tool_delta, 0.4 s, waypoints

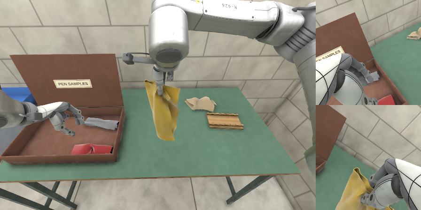R 10 297 389, 0 100 0, 6 0 100, 0, tips 17 41 135, 25 54 136, 9 53 136, -11 46 60. L -306 416 321, 26 97 -2, -5 0 -100, 34, tips 14 -25 134, 26 -76 135, 7 -76 135, -11 -43 71. Base. Camera 1510, 0 69 73, 100 0 0

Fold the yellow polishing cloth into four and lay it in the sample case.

R502499500500500500500t503524491i497488495m497489494r500499501 L499501500500500500501t500501500i500500500r500500500 B519604574
